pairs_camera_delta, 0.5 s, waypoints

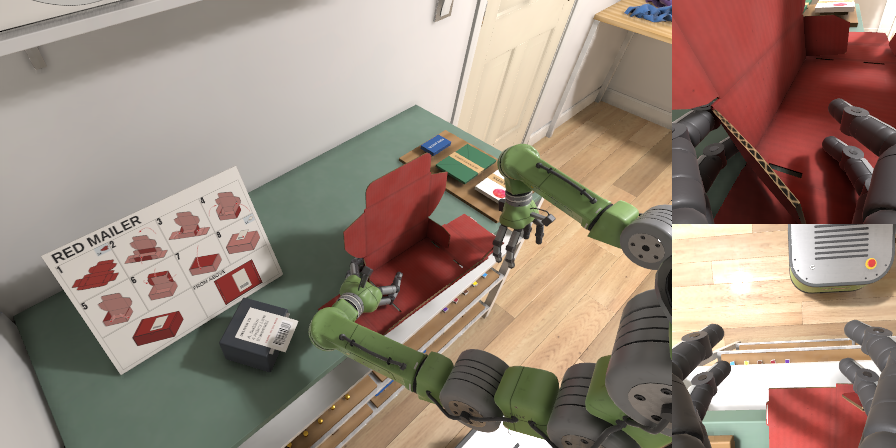R 473 64 1121, 24 81 54, -78 49 -40, 100, tips 18 -58 147, 18 58 147, -18 58 146, -18 -58 146. L 109 121 1076, 49 -37 79, 83 47 -30, 72, tips 19 44 147, 18 -44 147, -18 -44 146, -18 44 146. Base. Camera 1703, 0 -68 -73

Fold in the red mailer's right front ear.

R: position x=-40 y=-29 z=+13 rotation rx=+6.7 ry=-4.8 rz=+4.3 grip=+1 thumb thumb_x=+1 thumb_y=-1 thumb_z=+0 index index_x=+0 index_y=+0 index_z=+0 middle middle_x=+0 middle_y=+1 middle_z=+0 ring ring_x=+0 ring_y=+1 ring_z=+0 | L: position x=+2 y=+12 z=+10 rotation rx=-0.1 ry=-1.3 rz=+1.2 grip=-15 thumb thumb_x=+0 thumb_y=+0 thumb_z=+0 index index_x=+0 index_y=+6 index_z=-1 middle middle_x=+0 middle_y=+0 middle_z=+0 ring ring_x=+0 ring_y=-10 ring_z=+1 | base forward=+0 left=+1 turn_left=+0.0
